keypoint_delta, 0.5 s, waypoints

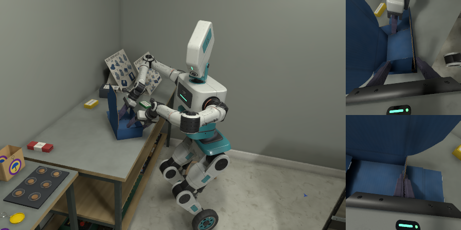R -293 843 1511, -52 83 -21, -38 0 93, 2. L -153 802 1350, -50 75 42, 84 31 45, 90. Base. Camera 1663, 4 46 89, 100 -9 0

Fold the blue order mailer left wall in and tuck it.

R499516502499500504503500496 L499481503502511480511517478 B500500500
